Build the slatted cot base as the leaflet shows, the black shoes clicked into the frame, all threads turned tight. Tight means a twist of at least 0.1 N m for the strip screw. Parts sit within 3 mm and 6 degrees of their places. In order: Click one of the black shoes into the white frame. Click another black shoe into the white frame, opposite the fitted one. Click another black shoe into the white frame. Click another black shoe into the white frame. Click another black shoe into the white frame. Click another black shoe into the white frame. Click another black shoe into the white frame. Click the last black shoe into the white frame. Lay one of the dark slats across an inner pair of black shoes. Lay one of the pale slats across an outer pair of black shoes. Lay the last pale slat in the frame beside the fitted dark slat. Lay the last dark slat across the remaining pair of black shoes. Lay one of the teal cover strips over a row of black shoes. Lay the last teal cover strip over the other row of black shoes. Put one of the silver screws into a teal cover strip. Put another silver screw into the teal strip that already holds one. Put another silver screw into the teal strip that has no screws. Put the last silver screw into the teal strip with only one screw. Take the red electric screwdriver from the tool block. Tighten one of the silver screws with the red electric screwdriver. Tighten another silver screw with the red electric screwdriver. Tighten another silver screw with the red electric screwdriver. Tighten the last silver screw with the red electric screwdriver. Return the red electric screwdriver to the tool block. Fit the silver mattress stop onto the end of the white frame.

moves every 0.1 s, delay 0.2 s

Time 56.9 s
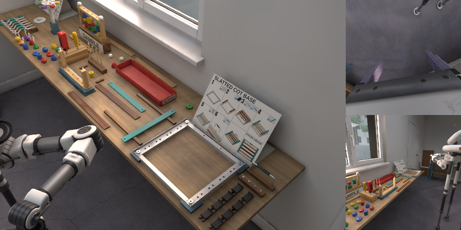C542 R400764375500600501467499594110e424722460

hold
R500498500
R500492500e500492500
R500484500e500484500
R500478500e500478500
R500474500e499476500
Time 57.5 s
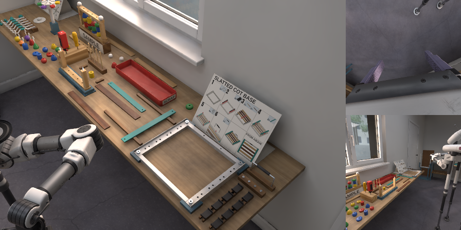C542 R400762375500600501467499594110e424721460

R500477500e500479500
R500479500e500480500
R500481500e500480500
R500480500e500480500
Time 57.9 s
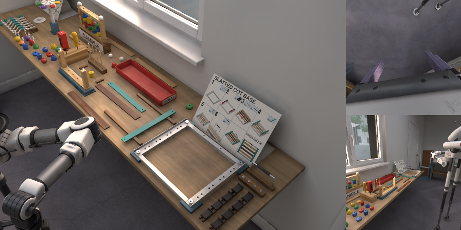C542 R400751375500600501467499594110e423711460

R500480500e500480500
R500481500e500480500
R500483500e500481500
R500487500e501484500
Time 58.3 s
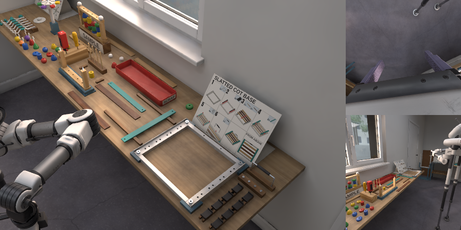C542 R400742375500600501467499594110e423703460

R500494500
hold
hold
hold
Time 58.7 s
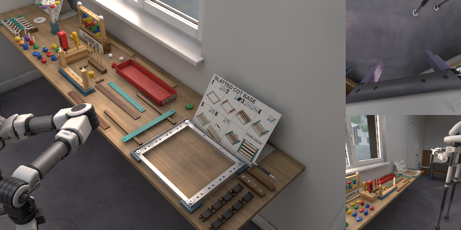C542 R400738375500600501467499594110e424696460

hold
R505503510500495500460
R512507521500489500460
R519510534500482500460
R523513543500477500500
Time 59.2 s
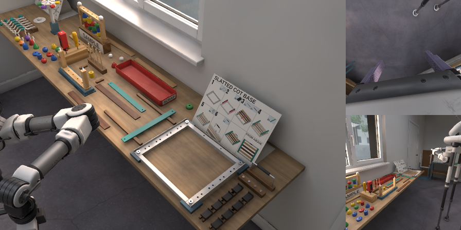C542 R401739377500600501464499593110e424696462

R526515548500474500460
R528516550500473500469
R529516551501473500500
R528516551501473500500
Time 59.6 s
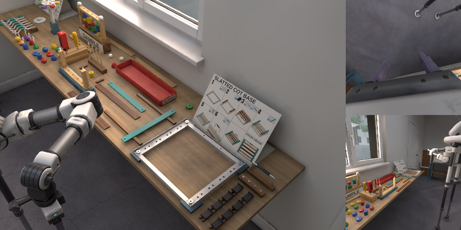C542 R410744394500600500436500577073e423699482

R528516551500472500500
R528517552500472500500
R528516552500472500500
R528516551500473499500
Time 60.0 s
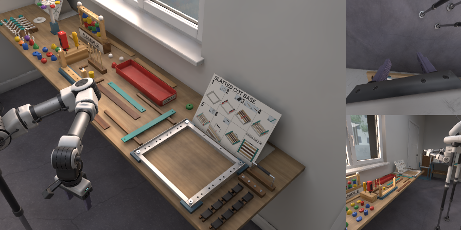C542 R422751417500600500410500544070e416702506

R529516551501473499500
R528516551501473500500
R526514546500475500500e478511526
R523513540500478499500
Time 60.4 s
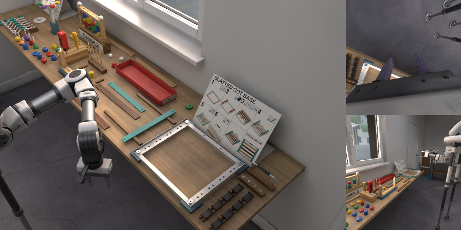C542 R434759440500600500400500503056e405706524

R517509530500484500500
R511506520500490500500
R505503509500495499500
hold
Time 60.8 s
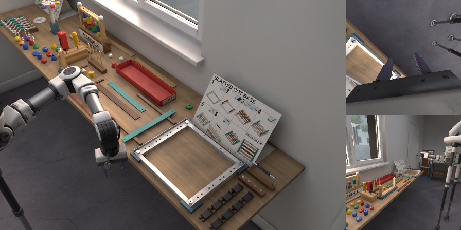C542 R444764457500600500404500471056e396710533

R500499500501500500500
hold
R500500500
B501498501
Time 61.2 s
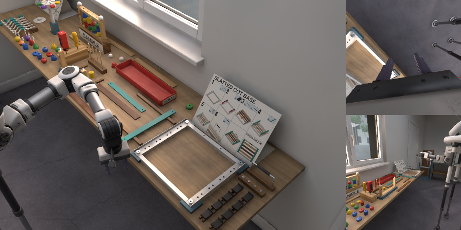C542 R445765459500600500406500467056e395710534

B504494503
B508490506
B511486508
B513481510
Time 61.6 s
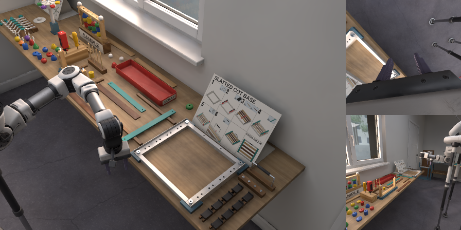C542 R446765459500600500406500466056e396710534

B515477512
B518474515
B521472516
B523469518
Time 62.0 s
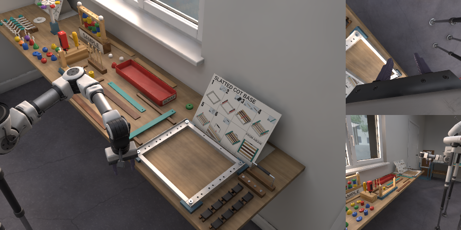C542 R453765459500600500407500464056e401710532

B525466519
B527463521
B529461522
B530459523
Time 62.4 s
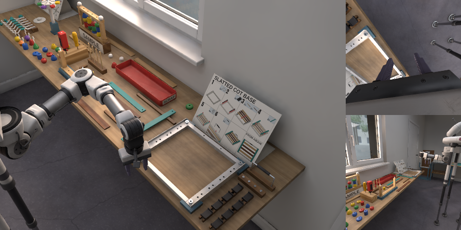C542 R466765459500600500409500459056e410710529

B530458523
B531457524
B531457525
B532457525
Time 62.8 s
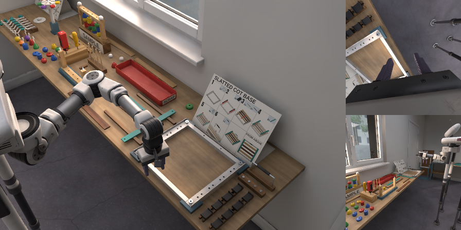C542 R483765460500600500412500452056e422710526

B532457524
B531458523
B530459523
B529461522
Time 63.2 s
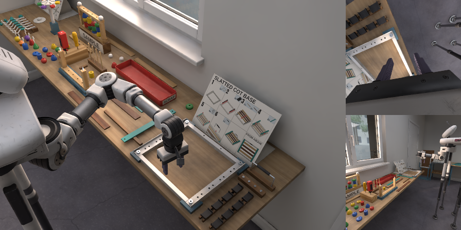C542 R501765462500600500416500446056e436710523

B527463521
B525465520
B524467519
B522470517
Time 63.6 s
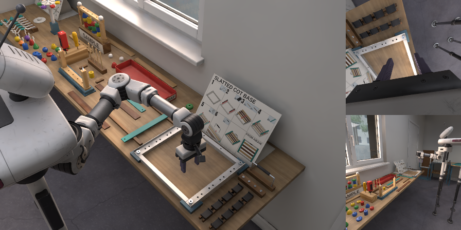C542 R518765465500600500420500440056e448710522

B519473515
B516477513
B514480511
B511484509
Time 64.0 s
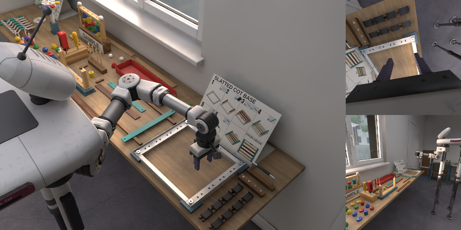C542 R530765468500600500423500436056e457710521

B508488507
B506493504
B503497502
hold
